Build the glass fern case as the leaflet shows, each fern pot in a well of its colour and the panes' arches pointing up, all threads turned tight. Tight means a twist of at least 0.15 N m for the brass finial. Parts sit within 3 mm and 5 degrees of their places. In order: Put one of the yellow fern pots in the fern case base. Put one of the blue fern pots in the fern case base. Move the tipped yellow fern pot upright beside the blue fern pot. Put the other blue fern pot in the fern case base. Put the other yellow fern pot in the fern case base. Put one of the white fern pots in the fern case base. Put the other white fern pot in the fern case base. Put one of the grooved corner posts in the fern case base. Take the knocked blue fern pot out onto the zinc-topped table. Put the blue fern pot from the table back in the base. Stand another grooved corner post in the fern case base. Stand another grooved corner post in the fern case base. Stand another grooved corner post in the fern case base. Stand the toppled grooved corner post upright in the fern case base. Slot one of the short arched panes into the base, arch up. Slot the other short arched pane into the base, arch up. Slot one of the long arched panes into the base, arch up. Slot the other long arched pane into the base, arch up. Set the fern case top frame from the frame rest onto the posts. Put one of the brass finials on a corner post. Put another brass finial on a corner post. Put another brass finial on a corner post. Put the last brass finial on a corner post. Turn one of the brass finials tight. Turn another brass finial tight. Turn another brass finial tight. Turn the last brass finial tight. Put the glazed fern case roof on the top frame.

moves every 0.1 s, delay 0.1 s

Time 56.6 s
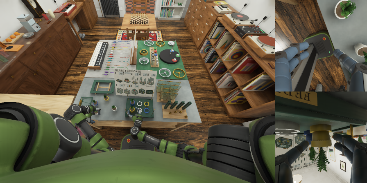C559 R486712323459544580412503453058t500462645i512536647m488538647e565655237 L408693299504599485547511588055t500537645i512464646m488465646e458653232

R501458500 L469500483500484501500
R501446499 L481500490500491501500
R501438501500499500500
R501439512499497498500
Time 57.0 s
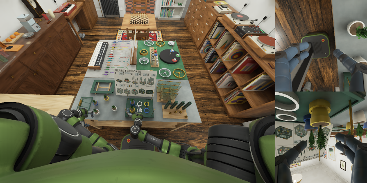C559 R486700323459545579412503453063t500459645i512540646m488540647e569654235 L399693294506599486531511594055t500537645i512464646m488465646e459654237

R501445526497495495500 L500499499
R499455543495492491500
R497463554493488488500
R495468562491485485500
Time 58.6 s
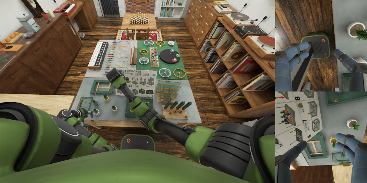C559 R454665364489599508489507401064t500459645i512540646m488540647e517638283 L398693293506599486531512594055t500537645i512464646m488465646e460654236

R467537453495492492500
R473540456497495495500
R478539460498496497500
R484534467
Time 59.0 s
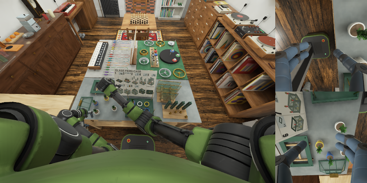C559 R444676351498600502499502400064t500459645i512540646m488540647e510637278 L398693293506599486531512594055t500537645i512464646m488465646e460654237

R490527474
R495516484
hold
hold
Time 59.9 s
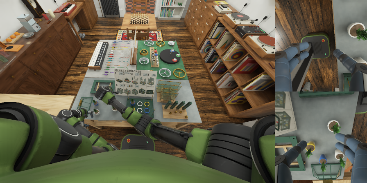C559 R438686342499600501501501400064t500459645i512540646m488540647e509639274 L398692294505599486531512594055t500537645i512464646m488465646e459654237

B500541499
B500550499
B500556499
R499500499 B501558499
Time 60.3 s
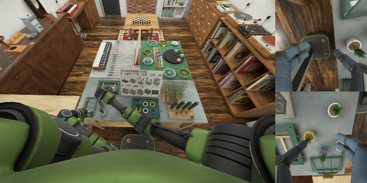C559 R438686342499600501501501400064t500459645i512540646m488540647e508639274 L397693294505599486531512594055t500537645i512464646m488465646e458654237

B501556499
B500551499
B500544499
B500535500
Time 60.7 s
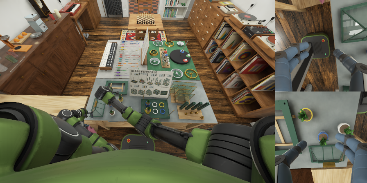C559 R440686342500600501501501400064t500459645i512540646m488540647e513639273 L399693293506599486531512594055t500537645i512464646m488465646e463654236

B500524500
B500511500
hold
hold
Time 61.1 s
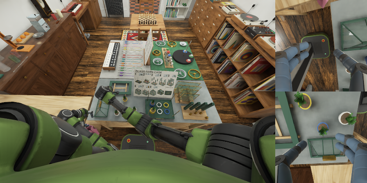C559 R441686342500600501501501400064t500459645i512540646m488540647e512639273 L400693294506599486531512594055t500537645i512464646m488465646e462654236

hold
hold
hold
hold
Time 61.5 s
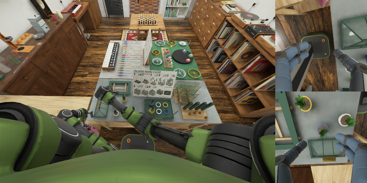C559 R439686342499600501501501400064t500459645i512540646m488540647e509639274 L398693293505599486531512594055t500537645i512464646m488465646e459654237

hold
hold
hold
hold
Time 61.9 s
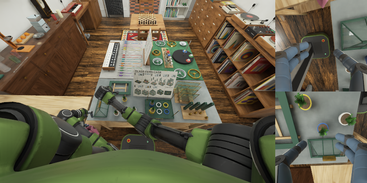C559 R439686342500600501501501400064t500459645i512540646m488540647e510639274 L398693294506599486531512594055t500537645i512464646m488465646e460654237

hold
hold
R499510498
R498520498
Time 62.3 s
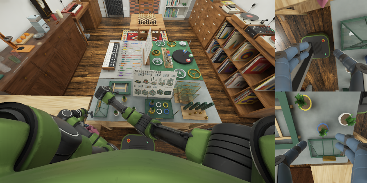C559 R439686342500600501501501400064t500459645i512540646m488540647e510639274 L398693294506599486531512594055t500537645i512464646m488465646e459654237

R498528498
R498528498500500500500
R500519499
R500510499
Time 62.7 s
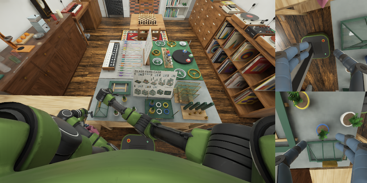C559 R438695341500600500501500400064t500459645i512540646m488540647e509638274 L398693294506599486531512594055t500537645i512464646m488465646e459654237

R501502499500500500500
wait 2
R501499499
R501504498
R501511496
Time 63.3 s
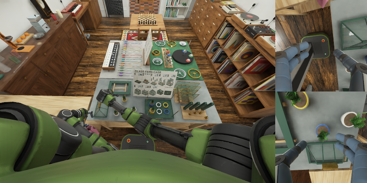C559 R438697341500600500501500400064t500459645i512540646m488540647e509638274 L398693294506599486531512594055t500537645i512464646m488465646e459654237

R501522495
R501533495
R501539497
R501539498
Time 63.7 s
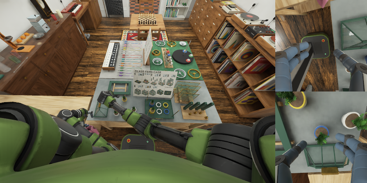C559 R438701341500600500501500400064t500459645i512540646m488540647e509638273 L398693294506599486531512594055t500537645i512464646m488465646e459654237

R501535499
R501528499
R501519499
hold
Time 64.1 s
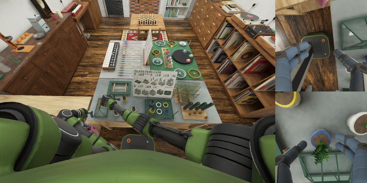C559 R438714340500600500501500400064t500459645i512540646m488540647e507636275 L398693294506599486531512594055t500537645i512464646m488465646e459654237

hold
hold
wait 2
Rt500504500i500496500m500496500
Rt500512500i500488500m500488500
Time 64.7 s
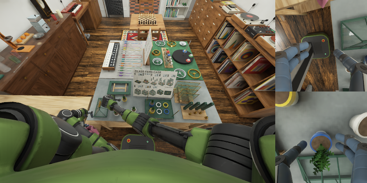C559 R438718340500600500501500400064t500459645i512540646m488540647e506636275 L398693294506599486531512594055t500537645i512464646m488465646e459654237

Rt500512500i500488500m500488500
Rt500512500i500488500m500488500
Rt500501500i500499500m500499500
Rt500504499i500497499m500498499
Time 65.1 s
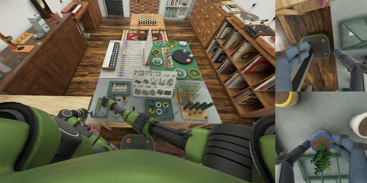C559 R438718340500600500501500400043t500469646i512530647m488529647e506636275 L398693294506599486531512594055t500537645i512464646m488465646e459654237

Rt500508497i500494498m500495498
Rt500511497i500492498m500492498
hold
Rt500510498i500491498m500492498
R501499499
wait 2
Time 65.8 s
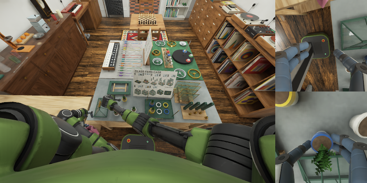C559 R438718340500600500501500400040t500471645i512529646m488529646e506636275 L398693294506599486531512594055t500537645i512464646m488465646e459654237

R501497499 L501497499
R501490499e499490501 L501491499e500492500
R501481499e499481501 L501481499e499482500
R501471499e499473501 L501472499e499474500
R501466499e500472500 L501467499e499472501
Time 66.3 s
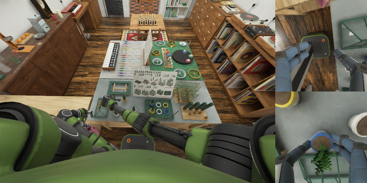C559 R438717340500600500501500400040t500471645i512529646m488529646e506636275 L398692293506599486531512594055t500537645i512464646m488465646e459654237

R501465499e501473500 L501466499e498472501
R501468499e500472500 L501468499e499473501
R501474499e498471501 L501474499e500472500
R501482499e497473502 L501482499e501476499
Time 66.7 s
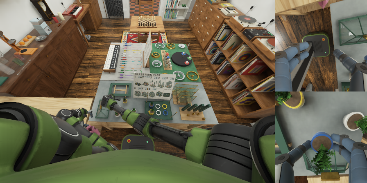C559 R438716340500600500501500400040t500471645i512529646m488529646e507636275 L398691294505599486531512595055t500537645i512464646m488465646e459654237

hold
hold
hold
hold
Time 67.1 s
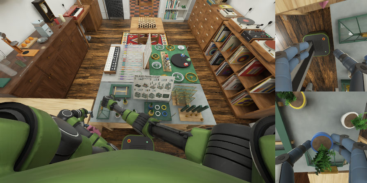C559 R438718340500600500501500400040t500471645i512529646m488529646e506636275 L398693294506599486531512594055t500537645i512464646m488465646e459654237

hold
R503488499500501500500
R507476498500502500500
R517463497500505500500
R530456495500509500500
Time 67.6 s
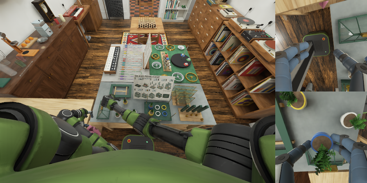C559 R439715340500600500500500400040t500471645i512529646m488529646e508637274 L398693294506599486531512594055t500537645i512464646m488465646e460654237

R544456493500513500500
R554459491500516500500
R562465490500518500500
R566470489499519499500
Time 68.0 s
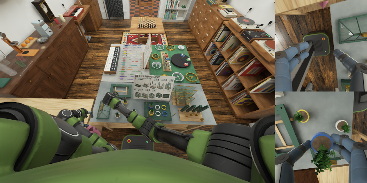C559 R451701339499600500487500401040t500471645i512529646m488529646e518645269 L398693294506599486531512594055t500537645i512464646m488465646e459654237

R568476489499520499500
R569479489499520499500
R570483489500521499500
R571485489500521499500
